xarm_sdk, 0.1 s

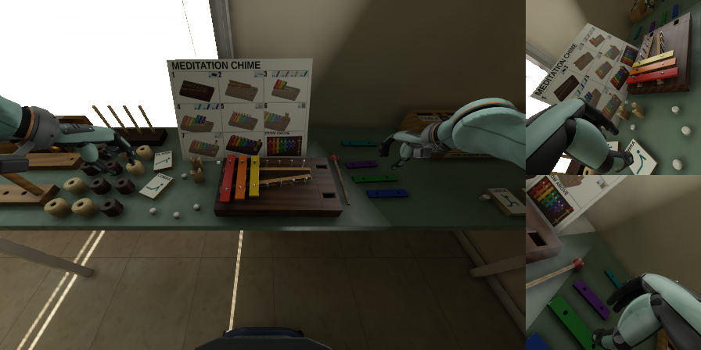R 586 -350 871, 0 0 -100, 99 14 0, 35, tips 13 16 104, 18 63 105, 3 63 105. L 491 301 950, 0 0 -100, -82 58 0, 17, tips 12 -19 105, 12 -60 106, 5 -37 62. Base. Head 0 34. Camera 226 0 1234, 64 0 -77, 0 -100 0
right.set_servo_cartesian([585.7, -350.3, 871.1, 179.9, -0.2, 98.0])
right.set_gripper_position(370)
right.move_thumb(12.5, 15.7, 104.3)
right.move_index(18.2, 63.4, 104.8)
right.move_middle(3.4, 63.2, 105.0)
left.set_servo_cartesian([491.5, 301.0, 949.7, 179.9, 0.0, -125.3])
left.set_gripper_position(175)
left.move_thumb(12.3, -19.0, 104.8)
left.move_index(12.4, -59.6, 105.8)
left.move_middle(5.5, -36.7, 62.0)
base.move(0.0, 0.0, 0.0)
head.move(0.0, 33.8)

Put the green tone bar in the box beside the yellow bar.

right.set_servo_cartesian([586.1, -353.9, 830.5, 180.0, -0.3, 93.3])
right.set_gripper_position(368)
right.move_thumb(12.5, 15.3, 104.2)
right.move_index(18.1, 63.5, 104.8)
right.move_middle(3.4, 63.7, 105.0)
left.set_servo_cartesian([491.7, 301.3, 949.6, 179.9, 0.0, -125.3])
left.set_gripper_position(178)
left.move_thumb(12.4, -18.7, 104.9)
left.move_index(12.3, -59.3, 105.8)
left.move_middle(5.4, -36.9, 61.6)
base.move(0.1, 0.0, 0.0)
head.move(0.1, 33.8)
